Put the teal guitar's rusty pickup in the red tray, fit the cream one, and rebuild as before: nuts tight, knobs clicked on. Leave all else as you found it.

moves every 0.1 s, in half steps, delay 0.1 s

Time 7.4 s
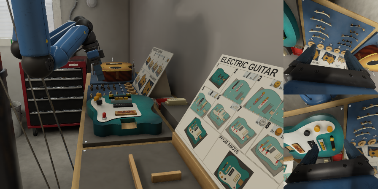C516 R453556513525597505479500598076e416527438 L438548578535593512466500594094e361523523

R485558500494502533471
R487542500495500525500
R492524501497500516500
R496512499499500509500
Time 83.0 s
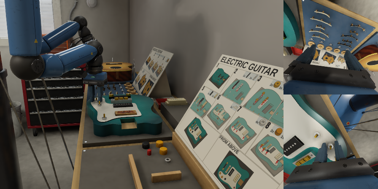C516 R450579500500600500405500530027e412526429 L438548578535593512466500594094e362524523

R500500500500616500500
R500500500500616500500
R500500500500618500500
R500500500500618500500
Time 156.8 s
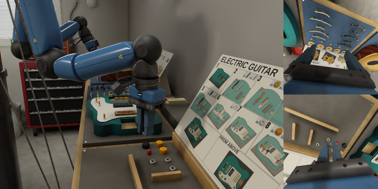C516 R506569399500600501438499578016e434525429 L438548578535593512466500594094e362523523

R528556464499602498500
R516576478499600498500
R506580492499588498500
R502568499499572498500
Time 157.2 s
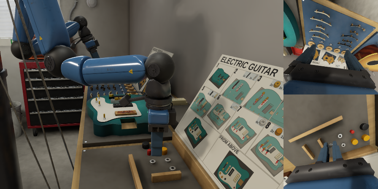C516 R513581390500600501511499599016e441522425 L438548578535593512466500594094e362524523

R499548503500542500500
R499528503
R500512500
R500504500
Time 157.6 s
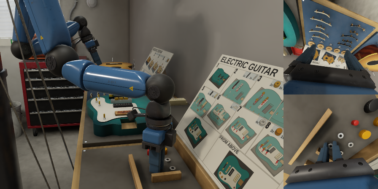C516 R513592390500600501544500590016e442522424 L438548578535593512466500594094e362523523

hold
hold
R498500501500500500511
hold
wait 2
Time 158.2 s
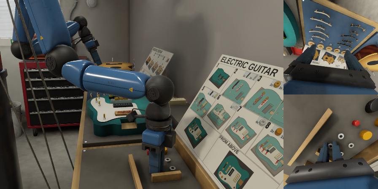C516 R513593390500600500543500590017e441522424 L438548578535593512466500594094e361523523

hold
hold
R500484500
R500458500
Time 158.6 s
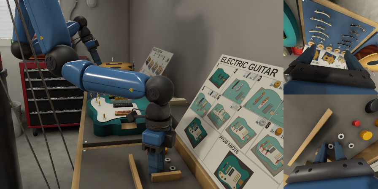C516 R513593390500600500543500590027e441522424 L438548578535593512466500594094e361524523

R497432505500486500500
R492412515500460500500
R481412533500440500540
R468430558500430500540
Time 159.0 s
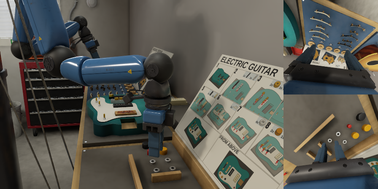C516 R512577392501600500525500597027e439523426 L438548578535593512466500594094e362523523

R457456577501432502540
R450480587501438502540
R448494592500442500540
R446500595500444500537
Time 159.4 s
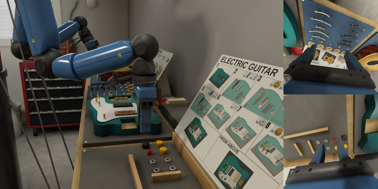C516 R502568409500600500476500597047e429526432 L438548578535593512466500594094e361524523

R446500595501446502500
R448500592503446501500
R448502592503446501500
R448502594501444502500
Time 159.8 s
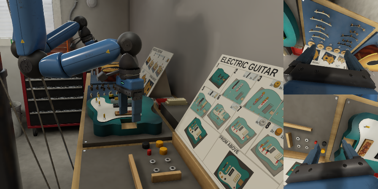C516 R490568430500600500439500579077e414527437 L438548578535593512466500594094e361523523

R448502594500444500500
R448502592502446499500
R446500593503446501500
R446500595503446501500
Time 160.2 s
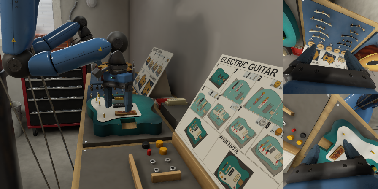C516 R479568450500600499412501548077e403526434 L438548578535593512466500594094e362524523

R448502594503446501500
R448502594503446501500
R448500594503446501500
R448500594503446501500
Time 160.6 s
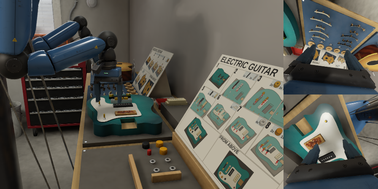C516 R467568471500600499400500509077e402525428 L438548578535593512466500594094e361524523

R448502592501446502500
R448502592501446502500
R456504579503452501500
R471510553503464501500
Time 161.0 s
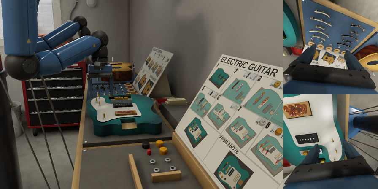C516 R456568491500600499405500469077e409526428 L438548578535593512466500594094e361524523

R484512530503478501500
R494508513502490499500
R497502503500496500500
R498500501
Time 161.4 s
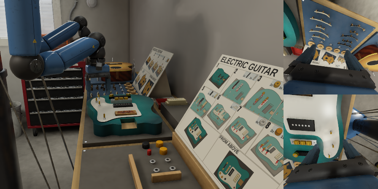C516 R453570496500600500410500455077e412526430 L438548578535593512466500594094e362524523

hold
hold
hold
hold
hold
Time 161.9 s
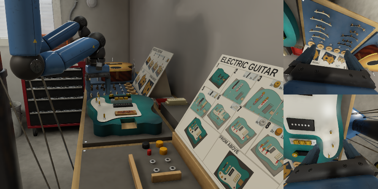C516 R453570496500600500411500455077e412526430 L438548578535593512466500594094e361524523

hold
R499502498
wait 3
R499524498
R501544496500498500500
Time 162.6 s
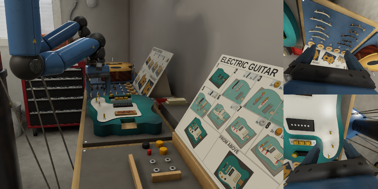C516 R453571496500600500411500455077e412526430 L438548578535593512466500594094e361523523

R501538497
R500522500
R500514500
R500512500
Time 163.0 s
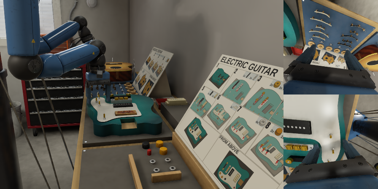C516 R453578496500600500411500454077e411526429 L438548578535593512466500594094e362523523

R500508500
R500506500500500500478
hold
R500504500501500502500
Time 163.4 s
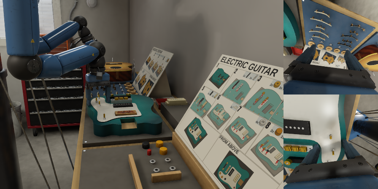C516 R453580496501600500411501455076e411526428 L438548578535593512466500594094e361523523

hold
hold
hold
hold
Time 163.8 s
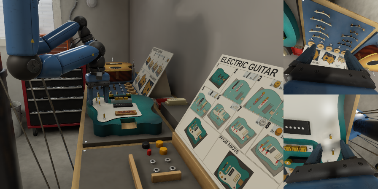C516 R453579496501600500411501455054e411526428 L438548578535593512466500594094e361523523

hold
R500498500
R500492500500500500523
R501488502
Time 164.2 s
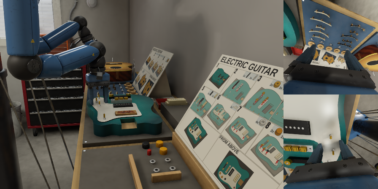C516 R453579496500600500411500455054e411526428 L438548578535593512466500594094e361524523

R501488504
R499490504
hold
hold
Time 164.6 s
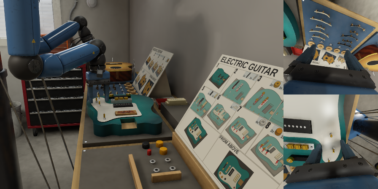C516 R453577496500600500411500455068e411526429 L438548578535593512466500594094e362524523

hold
hold
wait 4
R500506500
R500512500
